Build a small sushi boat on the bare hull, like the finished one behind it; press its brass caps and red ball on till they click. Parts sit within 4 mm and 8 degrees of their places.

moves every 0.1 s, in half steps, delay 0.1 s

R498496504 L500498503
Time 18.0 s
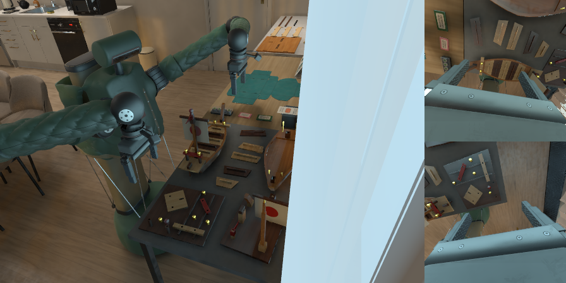C535 R434644420500600500460500408111e310609412 L518644551500600500460500408110e523608676

R498494504 L498494504
R500486503e510482500 L498486504e504492492
R500474503e510470500 L500476503e504480492
R497464502e509458498 L498464501e504470492
R497456502e508454501 L497456502e506464491
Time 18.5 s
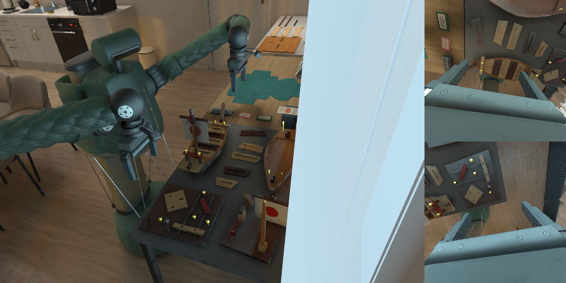C535 R434640420500600500460500408111e310607412 L519640551500600500460500408110e523606676

R498446504e510446503 L498446504e503460490
R498450504e511448502 L498452504e504462492
R498454504e510450500 L500456503e504462492
R500456503e510452500 L500456503e506462491
R498454501e510450500 L500454503e504462492
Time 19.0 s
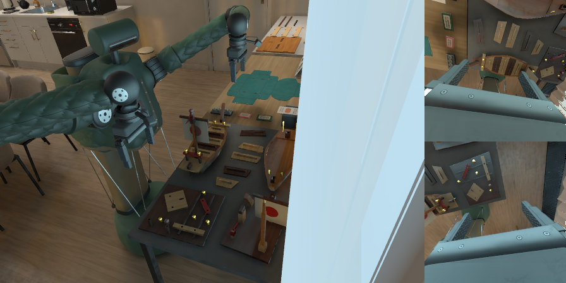C535 R434628421500600500460500408111e310595413 L518628551500600500460500408110e523595675

R497454502e510452500 L498456504e504464492
R498458504e510452500 L498458504e504464492
R498456504e510450500 L498456501e506462491
R498454504e510450500 L500456503e506462491
R500456503e510452500 L500458503e504462492
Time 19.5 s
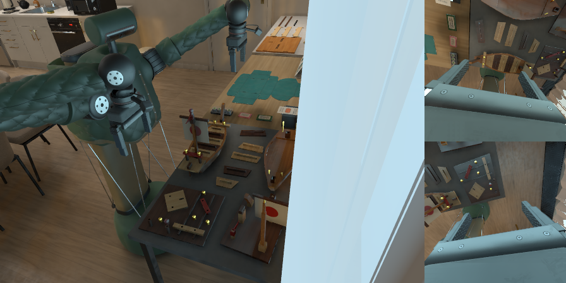C535 R434616421500600500460500408111e310584413 L518616551500600500460500408110e523583675

R500462503e510456500 L498462504e504466492
R497460502e510454500 L497460502e506466491
R497456502e510452500 L498458504e506464491
R498456504e510452500 L498456504e504462492
R498456504e510452500 L498456504e504464492
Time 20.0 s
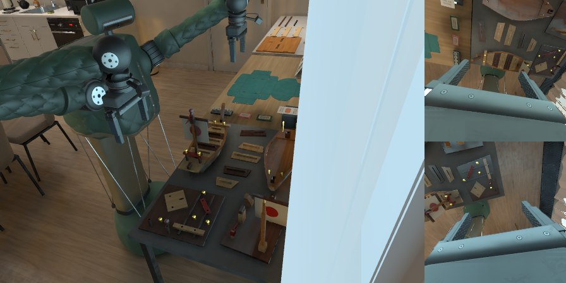C535 R434606420500600500460500408111e310574413 L518606551500600500460500408110e523573675

R498458504e510452500 L500460503e506464491
R498458504e510450500 L500460503e506464491
R498458504e512452499 L498460504e506464491
R498466504e510458497 L498468504e507466492
R498478504e510468497 L498478504e506478491
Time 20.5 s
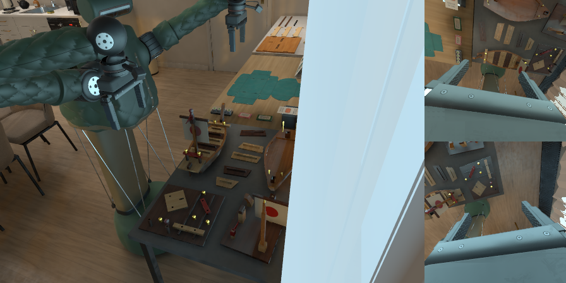C535 R434595421500600500460500408111e310563413 L518595551500600500460500408110e523562676

Le506492491
hold
R498494501 L500496503
hold
R498494504
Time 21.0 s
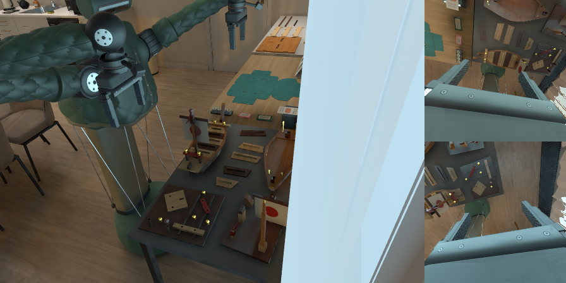C535 R434594420500600500460500408111e310560412 L519594551500600500460500408110e523558676

L496494505
L494488512
L493478523500498500500
L486460541500496500500
L478444557500494500500
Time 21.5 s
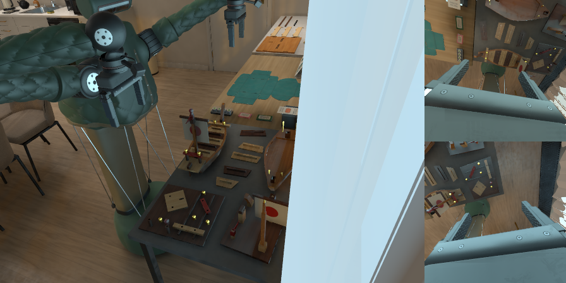C535 R434594420500600500460500408111e310560412 L517591554500600500461500408110e522558677

L471434570500492500500e474482548
L468434577500490500500e470482553
L462438579500490500500e470488556
L461448577500490500500e473496553
L465464569500490500500e475500547
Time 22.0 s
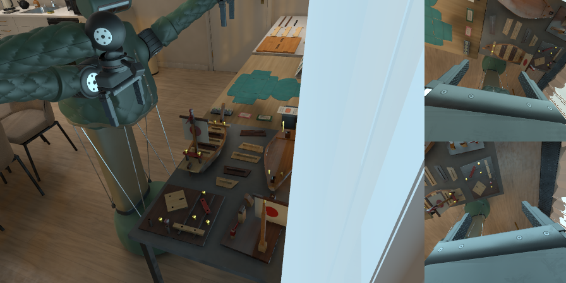C535 R434594421500600500460500408111e309560412 L509575572500600500469500405110e514554692

L470480556500492500500e481502537
L476488541
L485494524
L493498510501500502500
L496498505
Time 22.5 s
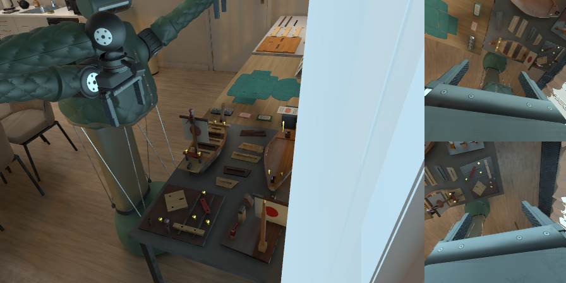C535 R434594420500600500460500408111e310560412 L503571583500600500473500404110e509554703

hold
hold
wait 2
L496496505
L496496508
L498496507
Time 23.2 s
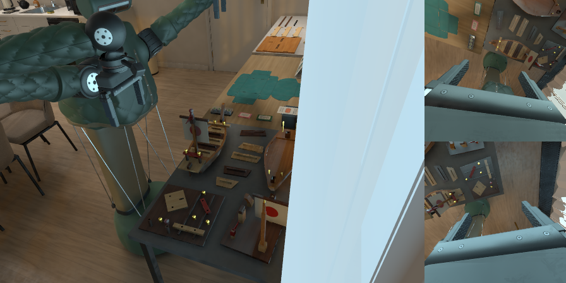C535 R434594420500600500460500408111e310560412 L503571584500600500473500404110e508554703

hold
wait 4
R497496502
R497498502500502497500
R496498501502502496500
R494498499502502496500e500500500
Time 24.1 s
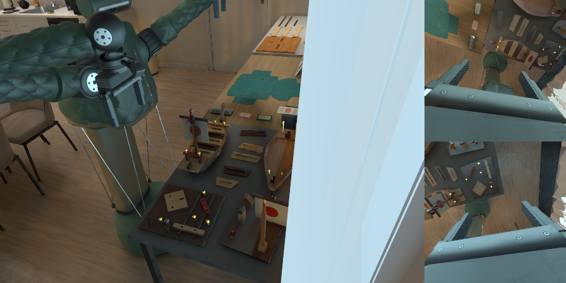C535 R434594420501600500459500409111e309561412 L503571584500600500473500404110e508554704

R494498499502504496500e501496502
R496498501502504496500e502500499
R496500498504504495500e500506497
R496500498505504494500
R496500498505504494500
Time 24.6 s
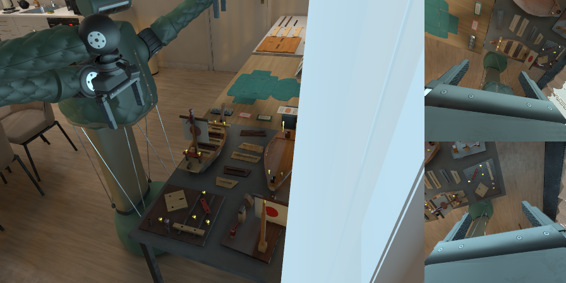C535 R434594419505600503457505410111e307564411 L503571584500600500473500404110e508554704

R495500496505504494500e496512498
R495502496507506492500
R496500498507506492500e495516496
R497502500507506492500e495514496
R500502500507506490500e495518496
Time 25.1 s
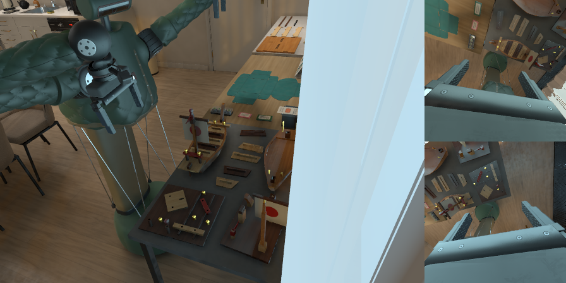C535 R433596417512599508453513413111e304572410 L503571584500600500473500404110e508554704

R500504500507506490500
R502502499510506490500e498524494
R504504499510506490500
R506504501510506490500e501530492 L498498504
R505504504512506489500e501534492
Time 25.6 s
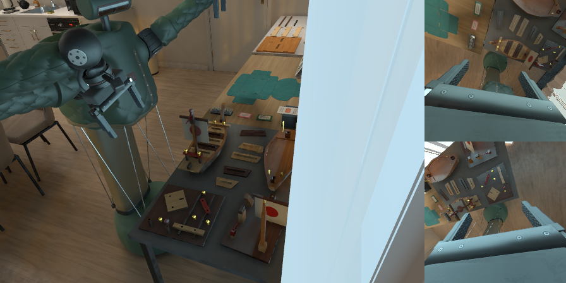C535 R434597416521596516450524417111e301581408 L503571584500600500473500404110e508554704

R508502504510506487500
R509502506510506487500e507532492
R513502507512504489500e508532491
R516500511512504489500e512538489
R520502513513504488500e519548485
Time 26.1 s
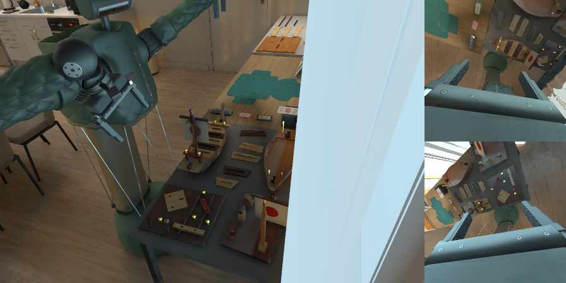C535 R438598417533591524450538423111e301592406 L503571584500600500473500404110e508554704

R521500514513502488500e523552485
R523498517513502488500e531560481
R526498521513502488500e541566478
R530494523514502489500e543570480
R532492526514500489500e550570480
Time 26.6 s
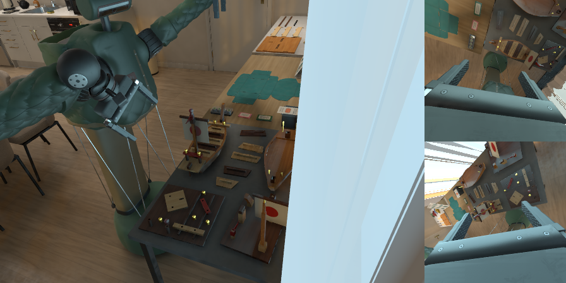C535 R445599420543583534453553430111e305602403 L503571584500600500473500404110e508554704

R537490529513500488500e554566479 Le504498492
R538488534513498488500e560560480
R541480537514498489500e563556480
R545478539513498490500e571548481
R544478542513496490500e568542483
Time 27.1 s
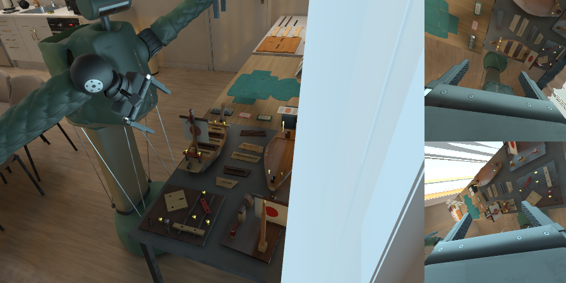C535 R456596427551573545459567438111e316615399 L503571584500600500473500404110e508554704

R545474546513496490500e565532486
R545470549511496492500e570526487
R544468554511494492500e576522487
R546466558511494492500e574520489
R548464559510494493500e578514491
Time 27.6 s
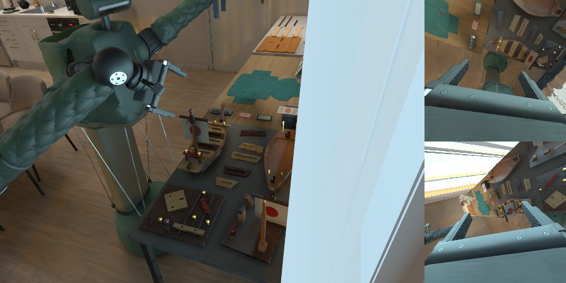C535 R468590439554564555467576444111e332621396 L503571584500600500473500404110e508554704

R547468562509494496500e582508493
R548472566509492498500e588504493
R552478571506490501500e595500496
R557486575505490504500e600496499
R563498580503490508500e612494505
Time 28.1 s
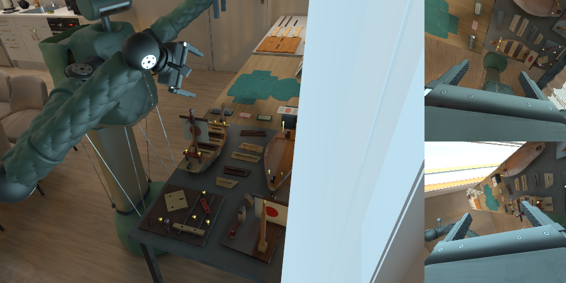C535 R482583456552558563473581448111e354622394 L503571584500600500473500404110e508554704

R565508582498490511500e612490508
R562518581494490512500e614486514
R558526579491490514500e612486518
R555528579489492516500e607480522
R549528578489492516500e602476525
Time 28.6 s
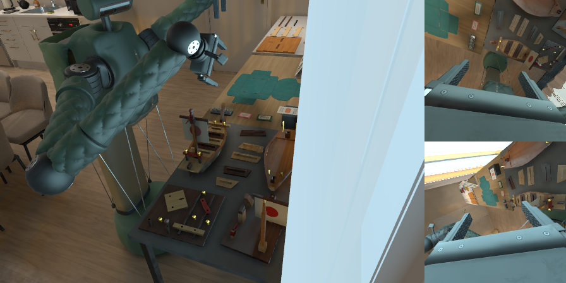C535 R500587477539564566469577444111e381618396 L503571584500600500473500404110e508554704

R547530578487494515500e599478528 Le507506492
R544530574485494517500e600476532
R541528574484494515500e595474536
R537530575483494513500e589472538 Le507502492
R532528571483494511500e583466540
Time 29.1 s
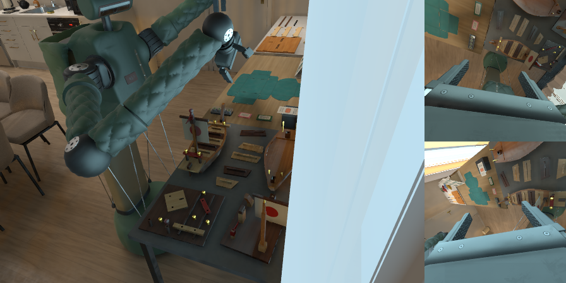C535 R513596497523577559463563432111e406610403 L503571584500600500473500404110e508553704

R529528568481496512500e579468541
R527524565481496512500e580468545
R524524562480496510500e575468546
R521526557479498509500e567466545
R517524552480498507500e562468546
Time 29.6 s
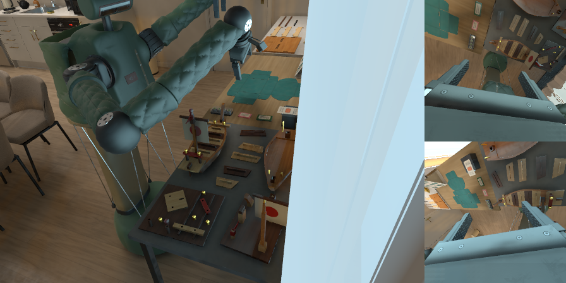C535 R522604515512588546460546421111e426600414 L503571584500600500473500404110e508553704

R515520549482498506500e557468545
R512520546482498506500e551466544
R510518540481500505500e550468545
R511516534481500505500e546472543
R509516531484500505500e542474541
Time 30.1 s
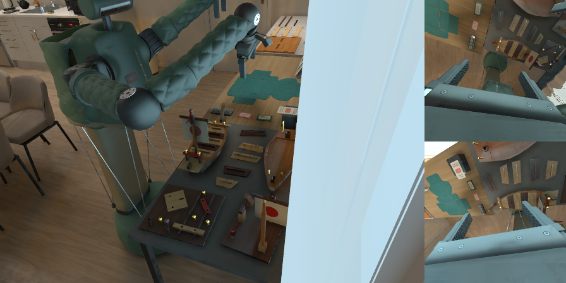C535 R527611528505596529458528414111e439590425 L503571585500600500473500404110e508554704

R507514530485500504500e537478539
R505514526484500502500e537484539
R504510522484500502500e533482537
R505510519486500501500e529482535
R503510518488500501500e528486534
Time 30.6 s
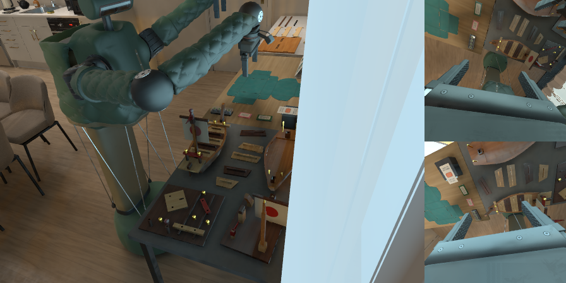C535 R530615536501599514458513410111e448582435 L503571585500600500473500404110e508553704

R502506516490500500500e523484530
R503504513490500500500
R500504510490500500500
R500504507493502500500
R499502506496502501500
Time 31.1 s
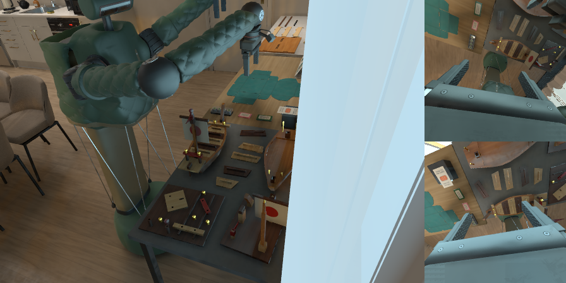C535 R532618541500600503457503410111e452576441 L503571585500600500473500404110e508553704

R498500504496500501500
R497498502
R498498501
R497498500
hold
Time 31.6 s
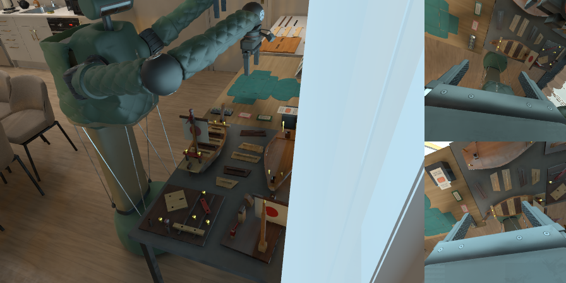C535 R532619542500600500457500410111e454575444 L503571585500600500473500404110e508553704

hold
hold
hold
R496496498
R493494498
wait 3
R497506500
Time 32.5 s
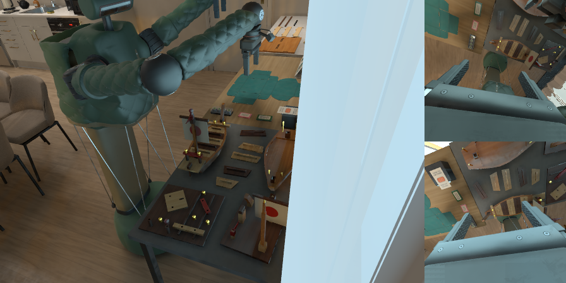C535 R532618542500600500457500410111e453575443 L503571585500600500473500404110e508553704

R497518500e507512502
R496546498e510526500
R496574498e512544496
R496594498499500498500e515558496
R497602500e513556498
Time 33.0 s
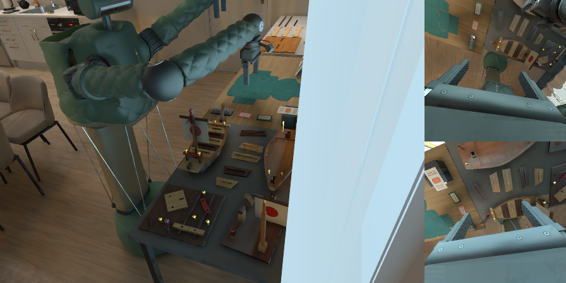C535 R532631542500600500457500410111e454579442 L503571585500600500473500404110e508553704

R497606500
R496610501
R496608501
R496608498
R496604498e511560504
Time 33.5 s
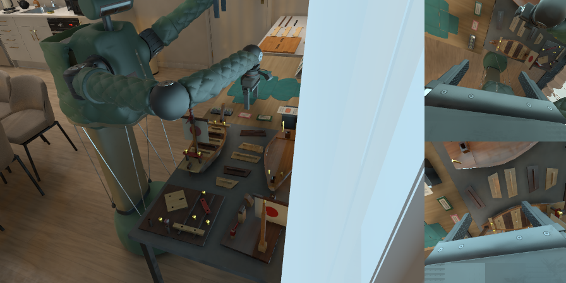C535 R532661542500600500457500410111e457594441 L503571585500600500473500404110e508553704

R496606498e512560506
R497606500e512566509
R497606500e512566509
R494610499e510570510 Le508508494
R499598498e510558513
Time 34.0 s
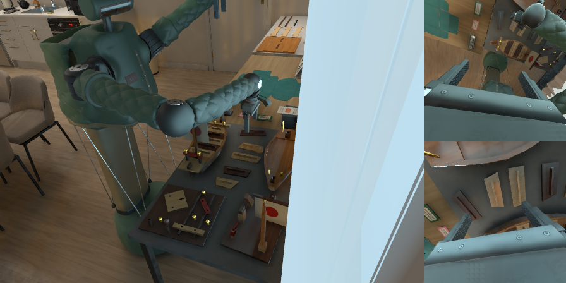C535 R531691542500600500457499410111e459610441 L503571585500600500473500404110e508554704

R497592500
R498570501
R497546500
R497526500
R497510500
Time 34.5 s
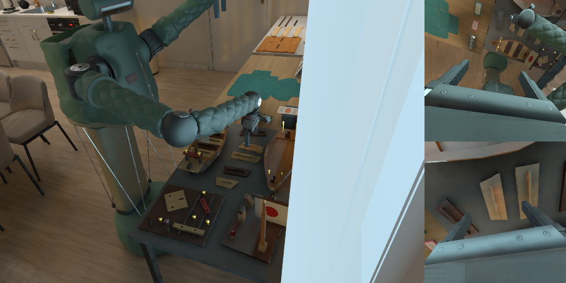C535 R531711542500600500457500410111e460622443 L503571585500600500473500404110e508554704

hold
hold
R496498498500500500460
R496498498500500500460
R497498500502500499460
R497496500502500499460
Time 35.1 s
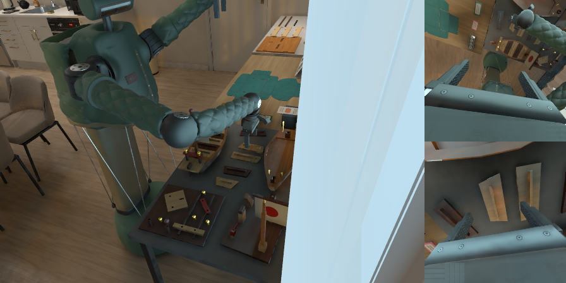C535 R531712542500600500457500410094e460623444 L503571585500600500473500404110e508554704

R497496500500500500460
R497496500500500500460
hold
hold
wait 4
R499506498
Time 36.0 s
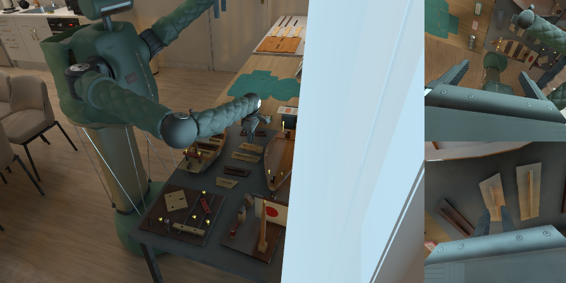C535 R531712542500600500457500410025e460623443 L503571585500600500473500404110e508554704

R502518499
R503528498
R503530498499502498500
R500526497
R499516498
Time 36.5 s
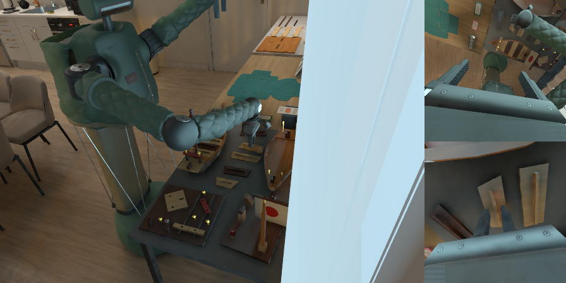C535 R532719542501600500456500410025e460626444 L503571585500600500473500404110e508554704

R496506498500500500500
hold
R497496500500500500476
hold
hold
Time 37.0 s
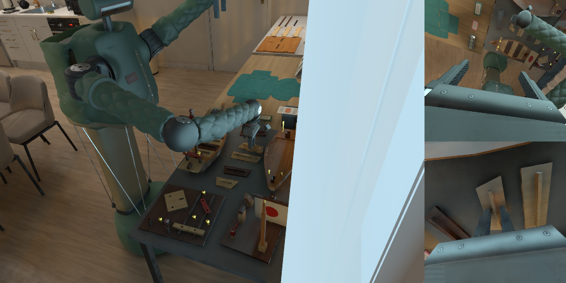C535 R532721541500600499456500410011e460628445 L503571585500600500473500404110e508554704

hold
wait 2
R499486498
R499470498
R503442498
R509422496
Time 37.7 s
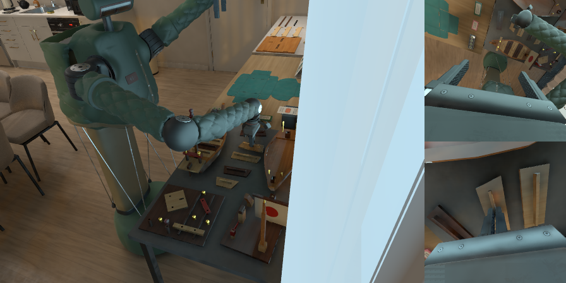C535 R532718541500600499456500410005e460626444 L503571585500600500473500404110e508554704

R526410491500498500500
R542414486500496500500
R563424480500496500500
R576442475500496500500e522476529
R585462470499496498500 Le508506497
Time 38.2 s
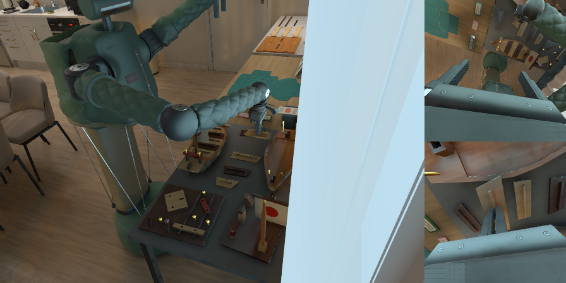C535 R542697538500600500458500409005e461616445 L503571585500600500473500404110e508554704

R593476470499496498500
R588500471e535514549
R582508473500496497500
R560532480
R536542488
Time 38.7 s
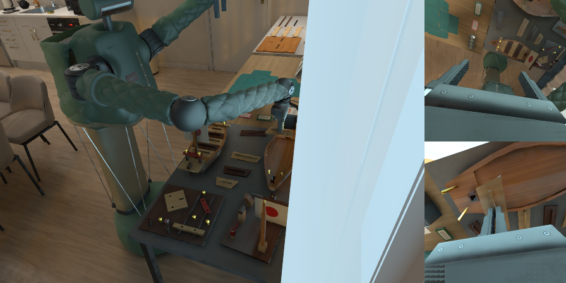C535 R566693531500600500461499408005e468614454 L503571585500600500473500404110e508554704

R514534492
R500524497
R497510500
hold
hold
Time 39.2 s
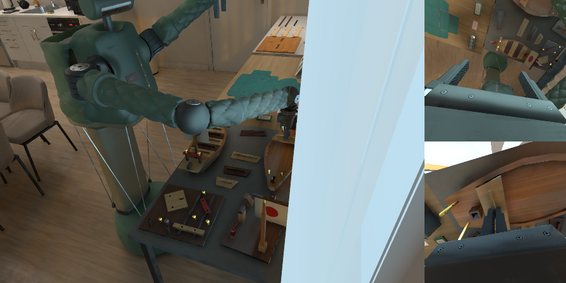C535 R571702529501600499462500408005e470619457 L503571584500600500473500404110e508553704

R497498500
hold
hold
hold
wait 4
R496504498
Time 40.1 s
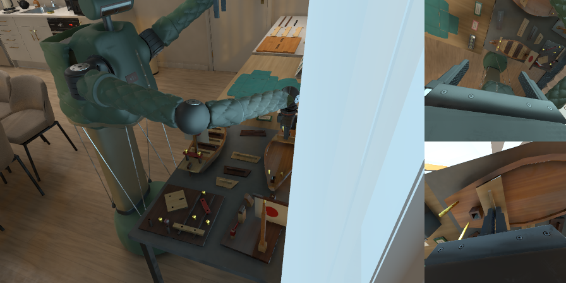C535 R572702529501600499462500408005e470619457 L503571585500600500473500404110e508554704

R496512498
R496516498
R497512500
R498510501
R500508503
